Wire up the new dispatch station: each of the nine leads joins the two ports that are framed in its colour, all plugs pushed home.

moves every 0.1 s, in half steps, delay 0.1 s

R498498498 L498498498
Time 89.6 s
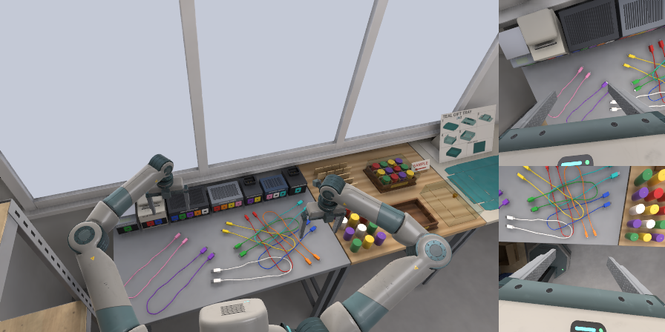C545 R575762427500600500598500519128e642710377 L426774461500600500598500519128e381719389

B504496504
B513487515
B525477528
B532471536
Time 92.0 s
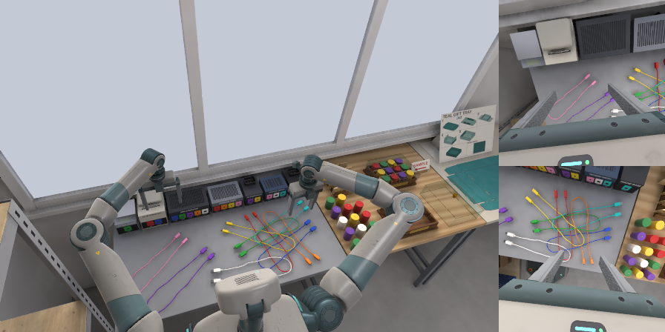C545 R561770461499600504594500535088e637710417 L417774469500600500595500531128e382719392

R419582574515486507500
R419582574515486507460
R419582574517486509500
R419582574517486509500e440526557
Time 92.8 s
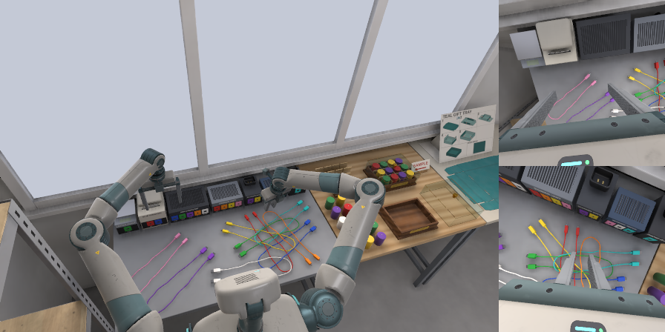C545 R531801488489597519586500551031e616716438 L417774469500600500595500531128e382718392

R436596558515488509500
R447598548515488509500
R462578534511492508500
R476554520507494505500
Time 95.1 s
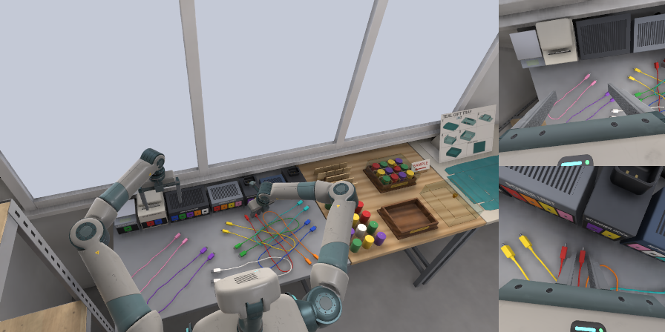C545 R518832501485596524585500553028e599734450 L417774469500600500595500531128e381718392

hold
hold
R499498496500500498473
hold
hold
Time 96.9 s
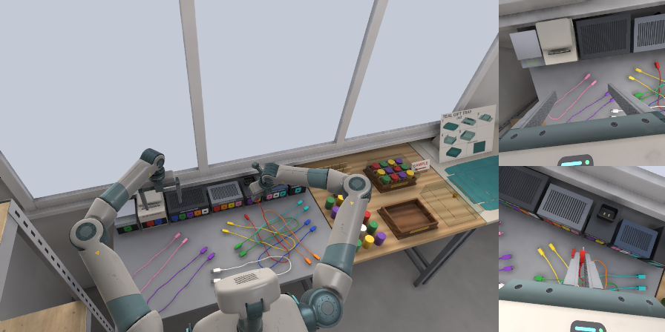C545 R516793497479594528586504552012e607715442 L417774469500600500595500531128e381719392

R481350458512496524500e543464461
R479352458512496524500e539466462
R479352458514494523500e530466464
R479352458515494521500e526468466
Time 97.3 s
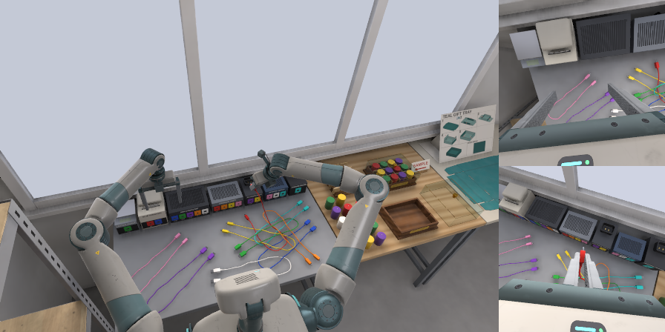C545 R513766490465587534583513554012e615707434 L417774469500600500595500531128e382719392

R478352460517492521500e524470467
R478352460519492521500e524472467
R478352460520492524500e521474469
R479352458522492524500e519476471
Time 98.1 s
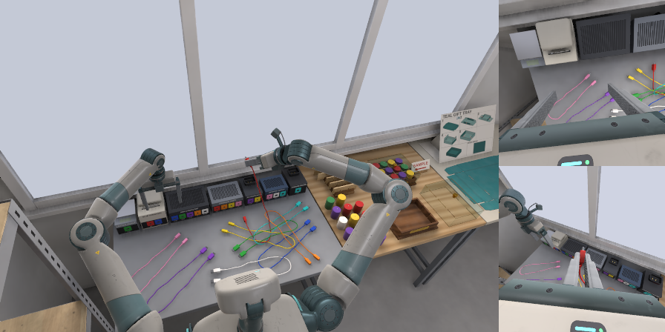C545 R506712476439563548572520566012e624696422 L417774469500600500595500531128e382719392

R479352458528492525500e506480479
R479352458530490527500e505482483
R479352458536488530500e507488485
R478350460539488535500e510496488
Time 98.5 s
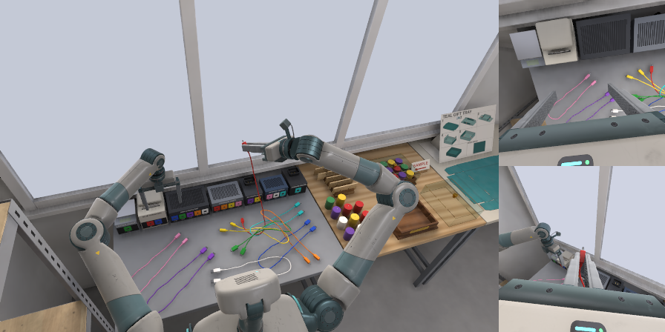C545 R501682468426540554564519574012e626692416 L417774469500600500595500531128e382718392

R478350460542488537500e507500493
R479350458544488538500e502500498
R477352456541490535500e492492501
R477352456537490531500e481482503
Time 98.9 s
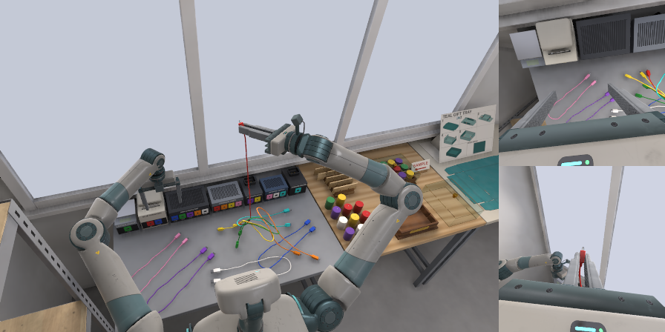C545 R498658462417512555556513582012e627691415 L417774469500600500595500531128e382718392

R477350456530492525500e469470503
R479350458525494520500e462460500
R479354458518498515500e452450494
R480362460512498512500e449446491
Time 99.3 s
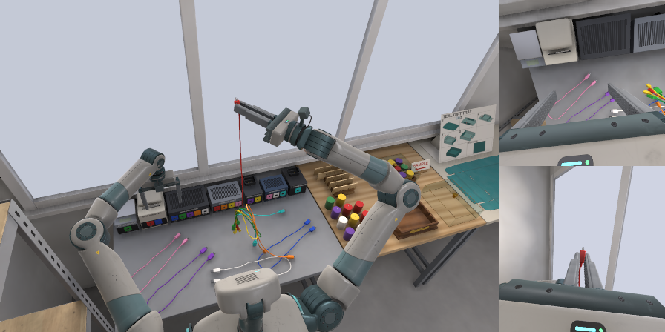C545 R495632455414488550550505586012e623686414 L417774469500600500595500531128e382719392

R485392467
R490424476
R496460487
L500498498
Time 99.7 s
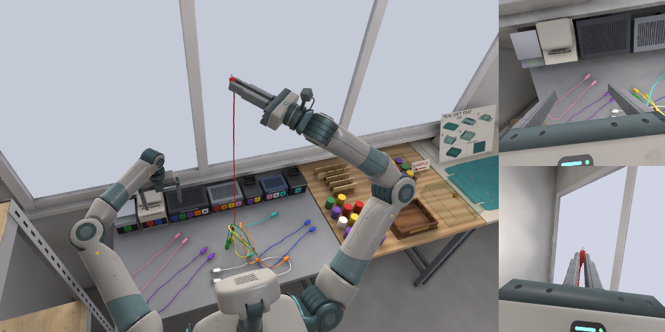C545 R491610448415481549549503587012e614676412 L416774469500600500595500531128e382719392

hold
hold
hold
hold
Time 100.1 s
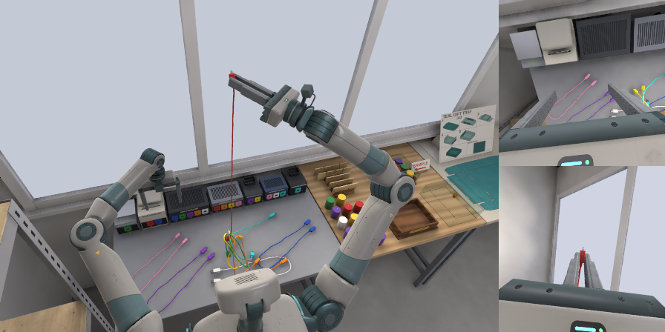C545 R492609449415481549549503587012e614676412 L417774469500600500595500531128e382719392

hold
R499498496
hold
hold
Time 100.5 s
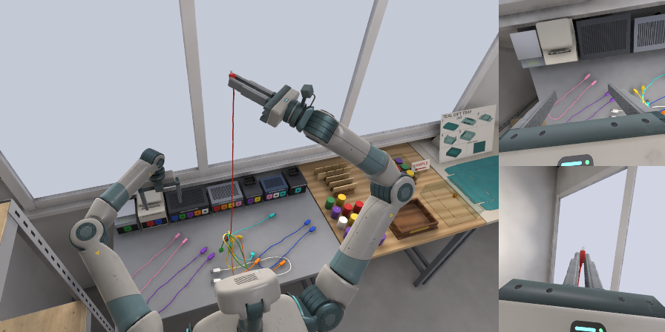C545 R491609449415481549549503587012e614676412 L417774469500600500595500531128e382719392

hold
hold
hold
hold
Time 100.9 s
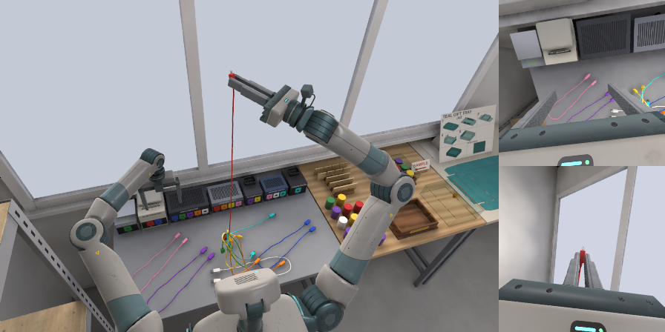C545 R491609449415481549549503587012e614676412 L417774469500600500595500531128e382719392

hold
hold
hold
R499512496
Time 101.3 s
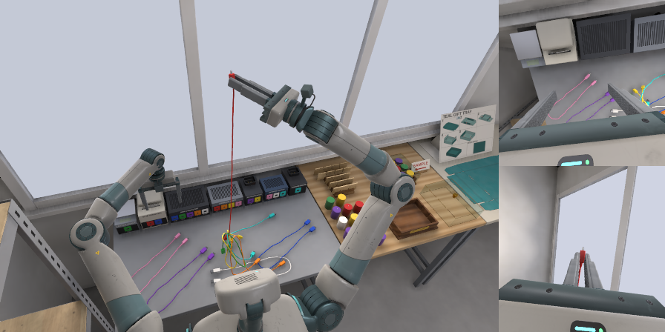C545 R491609449415481549549503587012e614676412 L417774469500600500595500531128e382719392

R501580496
R500656498
R502610498e542550515
R500470498e489484492
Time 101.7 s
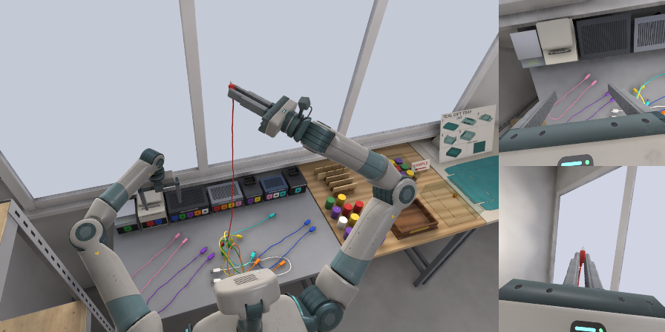C545 R491622448415480549550503587012e619682414 L416774468500600500595500531128e382719392

R497342493e439426476
R492394487e460450483
R494538489
R502654500
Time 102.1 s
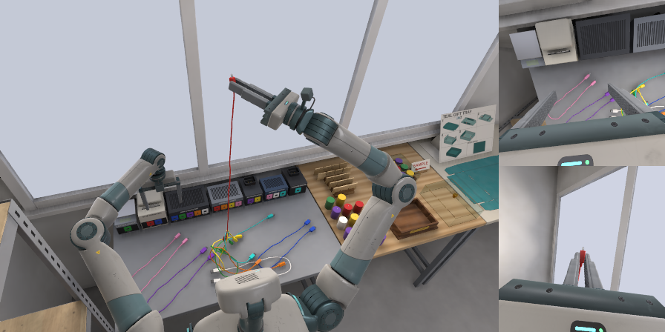C545 R491611448414482548548503587012e615676411 L417773469500600500595500531128e382718392

R509586506
R506436501e475472490
R497356491e447432475
R491390480
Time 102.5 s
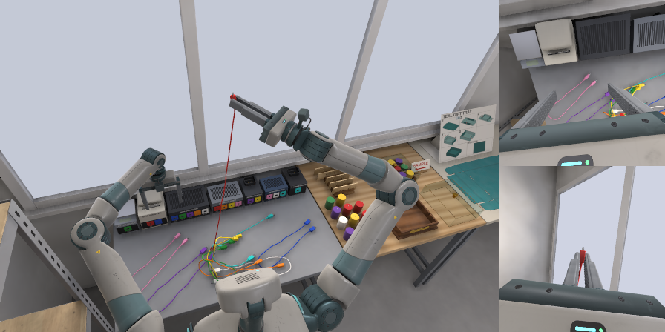C545 R492619450415481548549504587012e617678411 L417774469500600499595501531128e382719392

R494452487
hold
hold
hold
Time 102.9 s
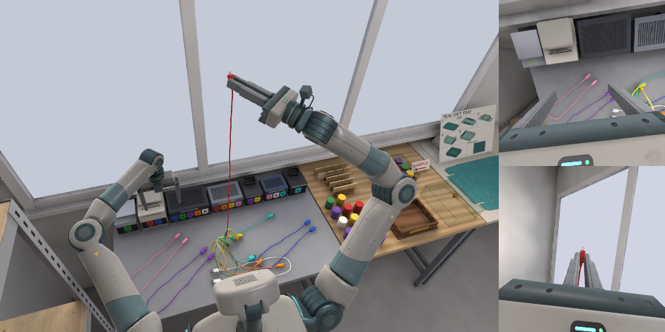C545 R491609448415481549549503587012e615675410 L416773468500600500595500531128e381719392

hold
hold
R497496491
R499496494
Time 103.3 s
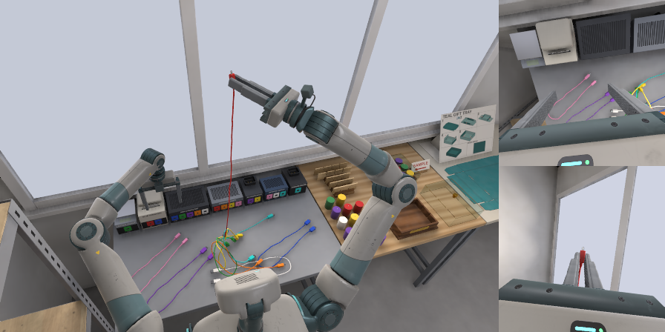C545 R491609448415481549549503587012e615675410 L417774469500600500595500531128e382719392

hold
hold
hold
R505502497 L518498491500500500460
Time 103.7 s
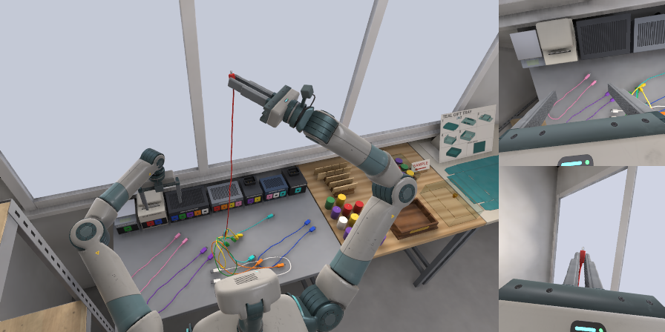C545 R491609448415481549549503587012e615675410 L417774469500600500595500531128e382719392

R512508500 L539500484500500500460
R527516507 L575502474500500500460
R540524513 L607502465502502500460
R548530516 L631504457508512501460
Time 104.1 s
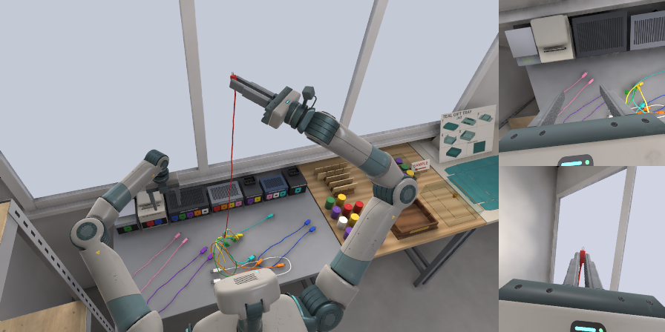C545 R493611449415481549549503587012e617677411 L423774467500600500595500531088e383718393

R552532517 L640504452518526503476
R550532516 L642504453532546503500e517486507
R548532516 L642504451542562503500
R548532516e540544501 L640504450549572498500
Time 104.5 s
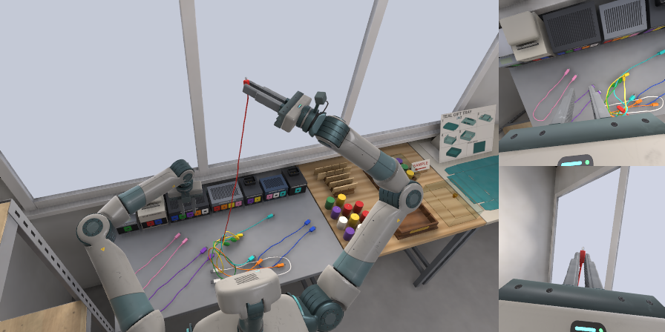C545 R504617453415480549549503587012e626686412 L451775459498599514599500512034e387715395

R548534516e539542498 L640504450552576492500
R546532516e537542498 L642504453551576484500
R542530515e533540499 L642504453548576480500
R533524512 L637504454545576475500
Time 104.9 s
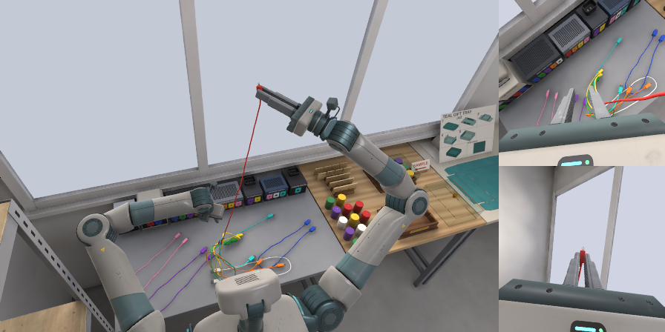C545 R512623456415480549549503587012e631692411 L474776451511591539596501471034e386717395

R521516508 L629504457541572472500
R510506502 L601502464531558475500
L569500473522540479500
L537498486512522488500
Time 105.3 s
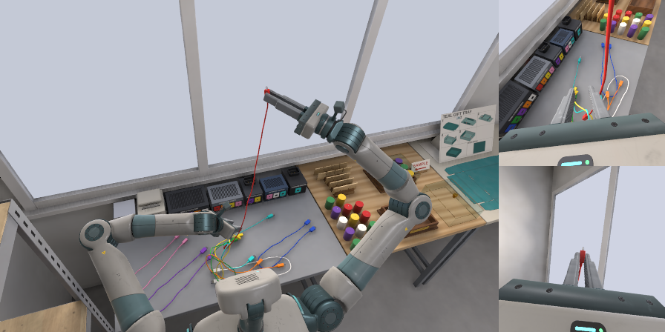C545 R517627459415481549549503587012e635697411 L499777444546574549572500431034e384731397

hold
hold
hold
hold
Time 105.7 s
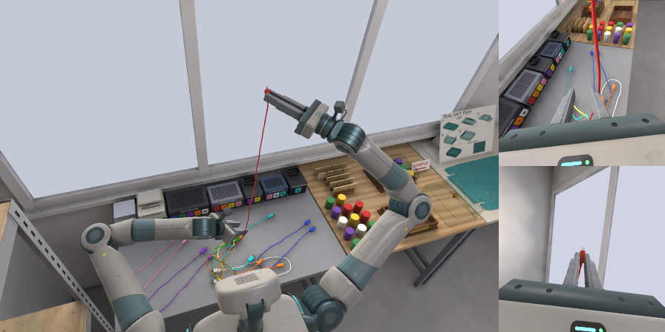C545 R517627459415481549549504587012e635697411 L502777443552571548568500427034e383733397

hold
hold
R496498497
L497496495
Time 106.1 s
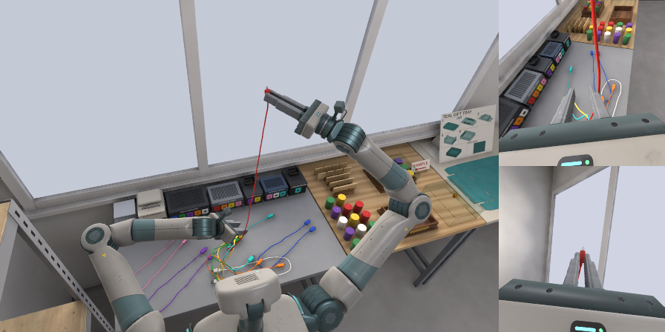C545 R517627459415481549549504587012e635697411 L502778443552571548568500427034e383733397

R496498499
hold
hold
hold
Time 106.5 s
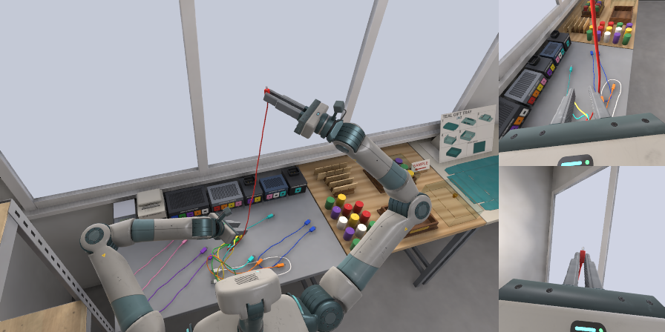C545 R517627459415481549549503587012e635697411 L502777443552571548568500427034e383733397

L493500493498500502500
L486502486495500505500
L472508473490500509500
L462512463488500514536
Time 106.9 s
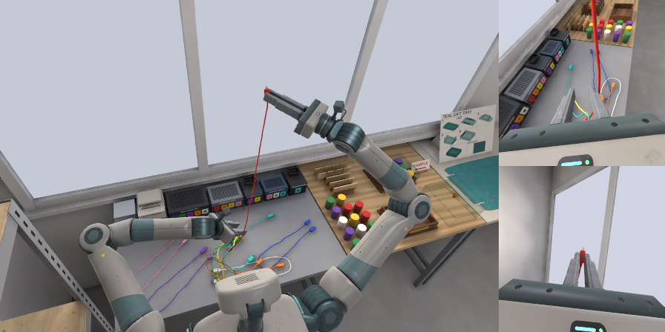C545 R517627459415481549549504587012e635697411 L499778441550573546568500427034e382732396

L455514456485500518500
L455512456485500518500
L463510464488500514500
L474506475490500511500
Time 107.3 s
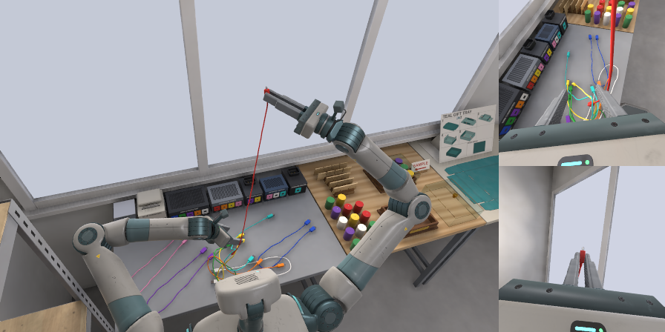C545 R517627459415481549549503587012e635697411 L493780434543581540568500427070e380728394

L486502486
hold
hold
hold
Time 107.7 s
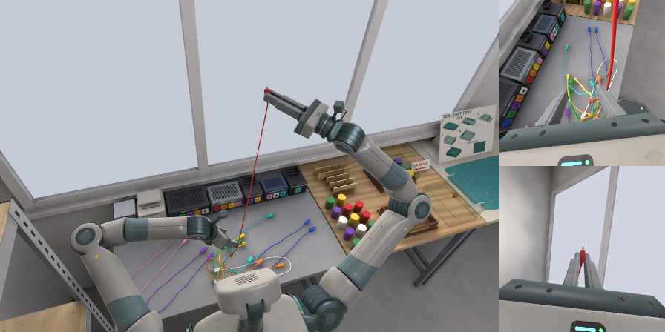C545 R517627459415481549549504587012e635697411 L490781432540584537568500427070e380726393

hold
hold
L495500493500500502485
L488500488497500506500
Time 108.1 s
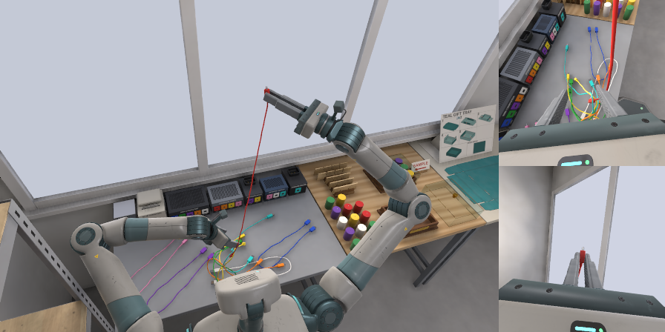C545 R517627459415481549549504587012e635697411 L490781432540584537568500427070e380726393

L477498478492500509500
L466498470488500512500e496470487
L462498463485500516500e496468487
L460498463485500518500e498470489
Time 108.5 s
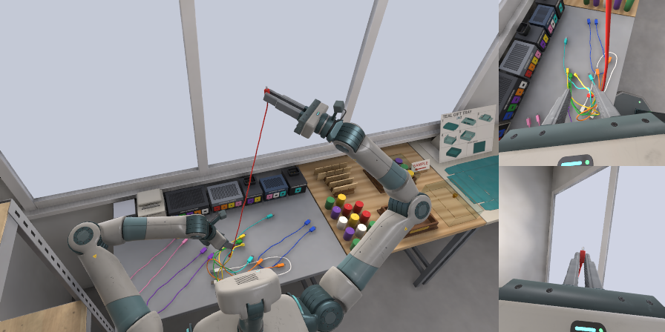C545 R517627459415481549549504587012e635697411 L486781428535588532568500427055e379723391

L469498468488500514500e501482494
R499498496 L479498478492500509500e501490496
L488500488e502498498
L495498495498500502500e500500500
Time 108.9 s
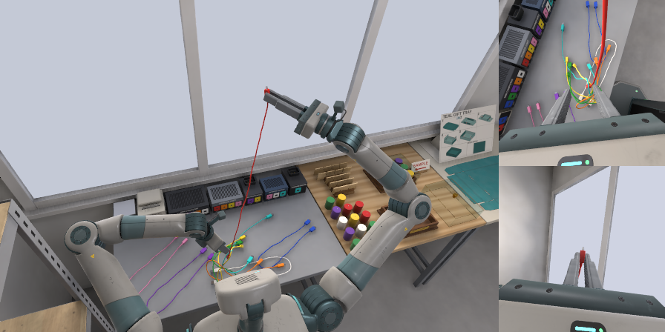C545 R517627459415481549549504587012e635697411 L481781423528592526568500427055e379719390

hold
hold
hold
hold
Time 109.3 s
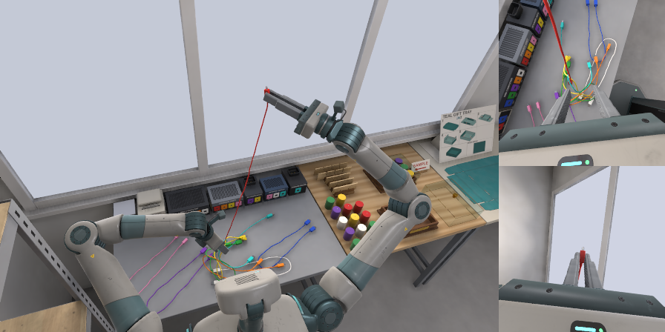C545 R517627459415481549549503587012e635697411 L481781423527593525568500427055e379718390

hold
hold
hold
hold
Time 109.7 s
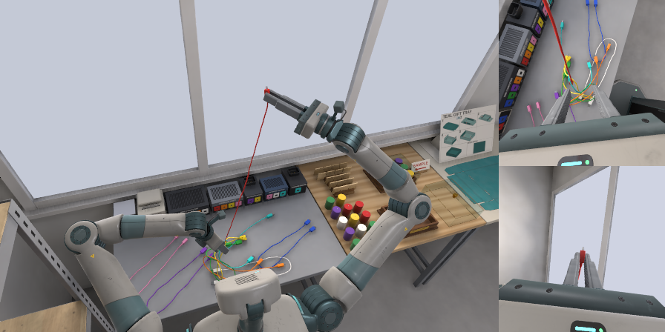C545 R517627459415481549549503587012e635697411 L481781423527593525568500427055e379718390

hold
hold
hold
hold
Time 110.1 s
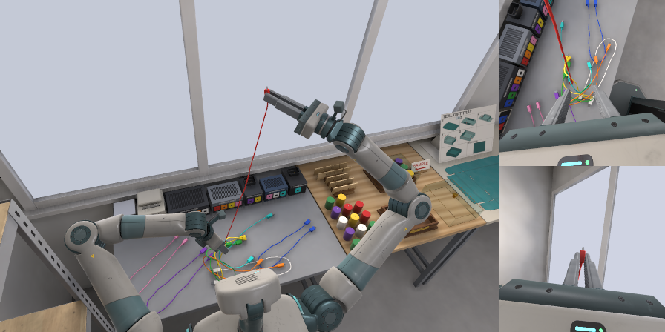C545 R517627459415481549549503587012e635697411 L481781423528593525568500427055e379718390

hold
hold
L502500498502492498495
L506502499505480497500
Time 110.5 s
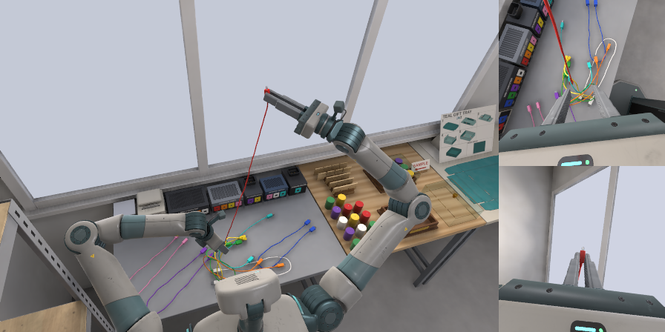C545 R517627459415481549549504587012e635697411 L481781423527593525568500427055e379718390

L514504502509458493500
L521504506512440492500
L527506507516428490500
L529508509518422491500
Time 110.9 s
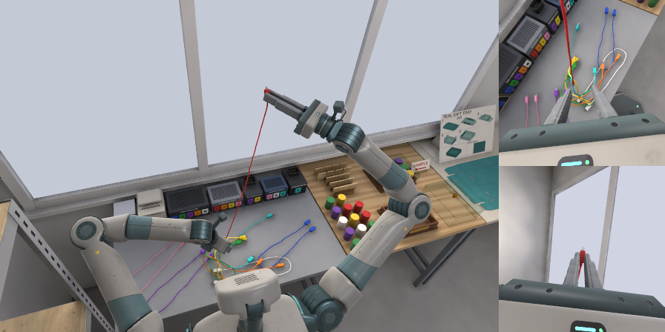C545 R517627459415481549549503587012e635697411 L484782424522590537586500449050e383716392

L531508509521420493500
L531508509521418495500e646464563
L531508509523416498500
L529508509522414500500
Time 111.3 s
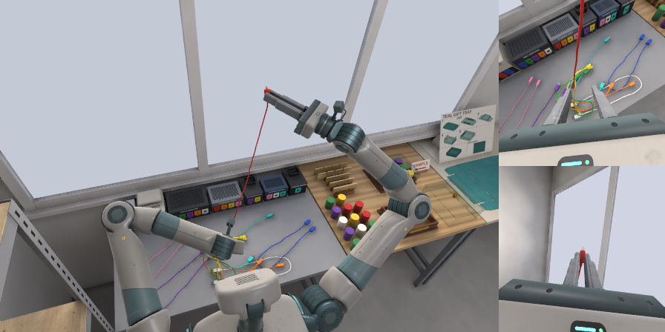C545 R517627459415481549549504587012e635697411 L489784427501584555600501497050e404710403

L524510512522416504500e682458528
L516512515521416508500e680444506
L501514518521416510500e661448492
L487514520518418511500e631482495
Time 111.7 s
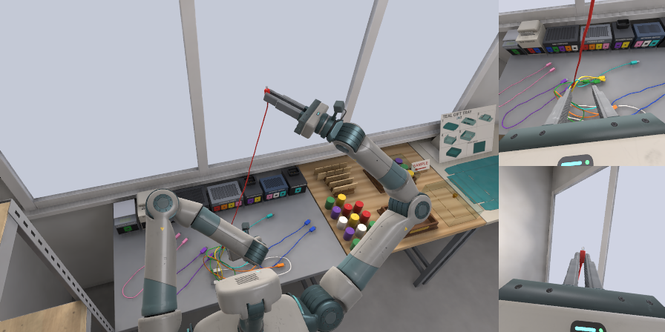C545 R517627459415481549549504587012e635697411 L494786430467575557587501549050e436703410

L469516527515434509500
L456522533509454508500
L452522533506476503500
L457520527502490500500
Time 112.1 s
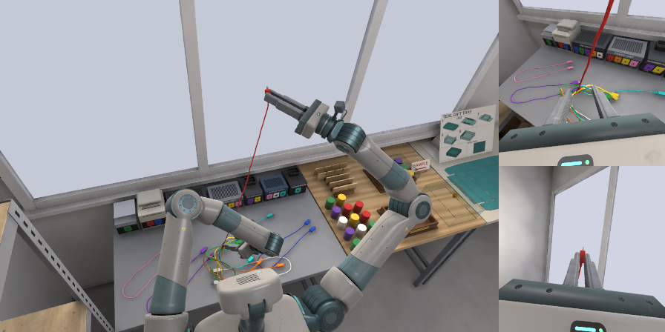C545 R517627459415481549549504587012e635696411 L488790435443568545562500578050e453702410

L464516522
L468514521500500500477
L477510516
L484508512
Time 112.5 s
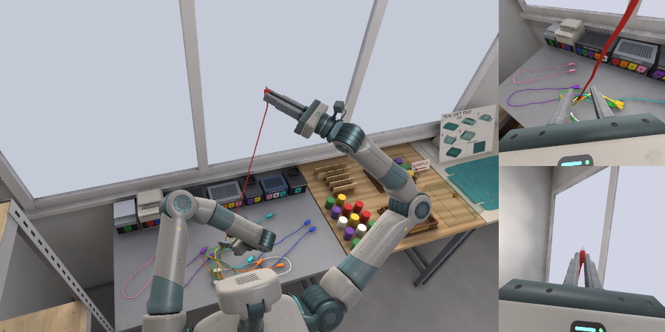C545 R517627459415481549549503587012e635696411 L482793440442568544560500580028e448704411

L489508504
L494510499
R493494493 L495518495
R486490489 L495526495
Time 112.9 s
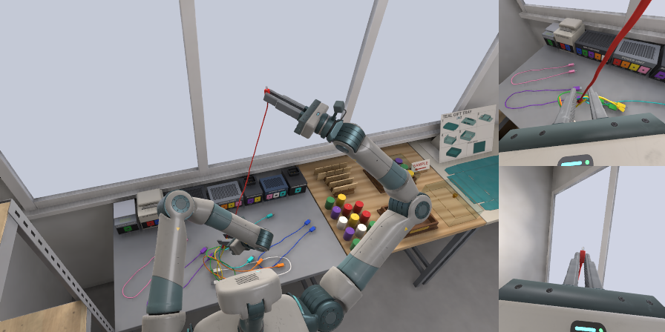C545 R517627459415481549549504587012e635696411 L480796441442568544560500580027e447706412

R472480483 L493532495
R461474477 L491536494
R454466472 L491536492
R450462469 L491536492
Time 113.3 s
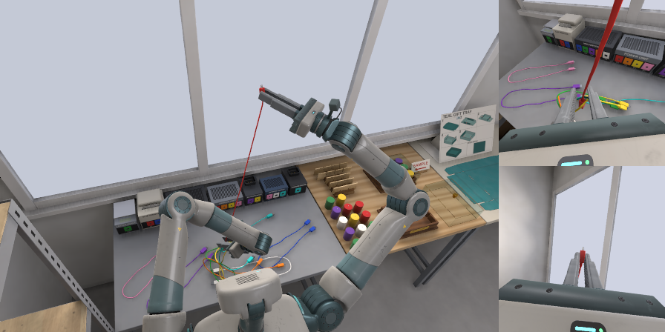C545 R512624457415481549549504587012e632693412 L479801441442568544560500580027e447709413

R448464469e466458498 L493528495
R448466469e466460496 L494518497
R450466469e464460496 L496508497
R448466469e462462498
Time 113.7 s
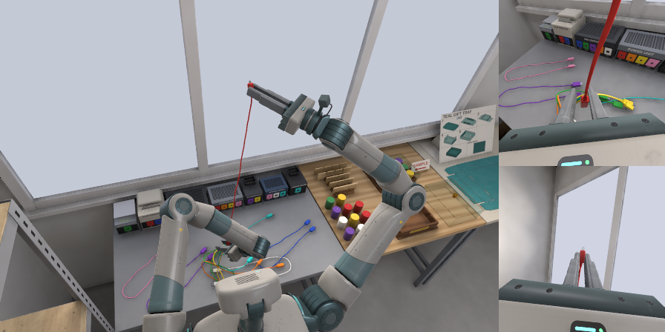C545 R503618452415481549549503587012e626685411 L478807440442568544560500580027e447713415

R448466471e460462497
R448466471
R450466471
R454466472
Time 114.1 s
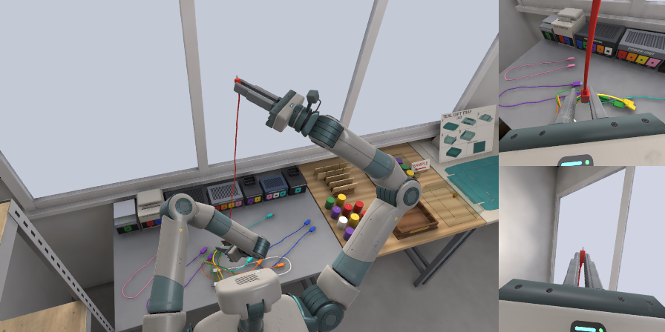C545 R494612447415481549549503587012e618678410 L478807440442568544560500580027e447713415

R463472478502500502500
R474482484
R486490489
R493494493
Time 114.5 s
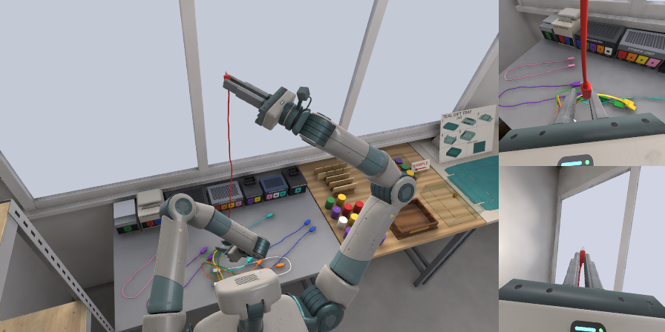C545 R488607444415480549549504587012e612672409 L478807440442568544560500580027e447713415

hold
hold
hold
hold
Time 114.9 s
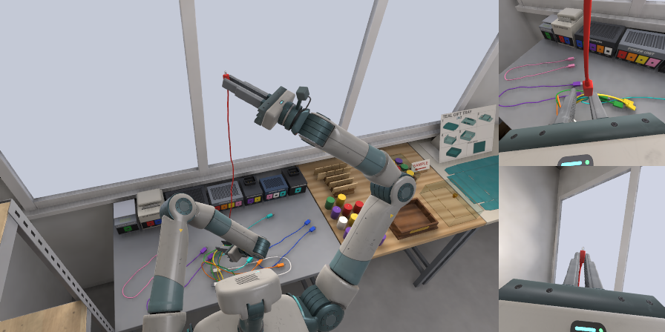C545 R488607444415480549549504587012e612672409 L478807440442568544560500580027e447713415

hold
hold
hold
hold
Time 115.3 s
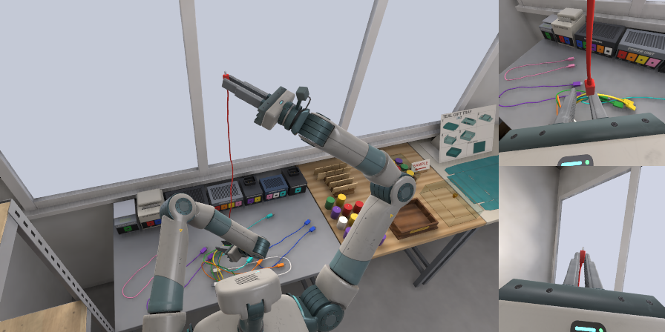C545 R488607444415480549549504587012e612672409 L478807440442568544560500580027e447713415

hold
hold
hold
hold
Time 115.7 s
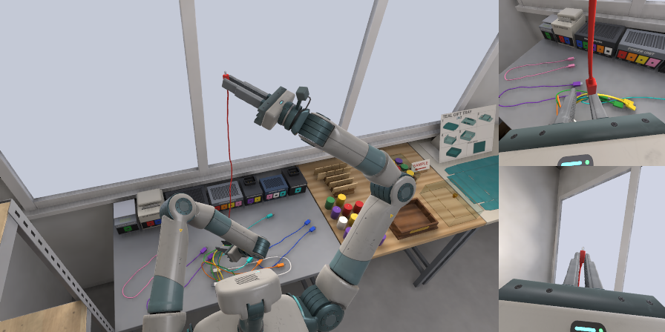C545 R488607444415480549549504587012e612672409 L478807440442568544560500580027e447713415

hold
hold
hold
hold
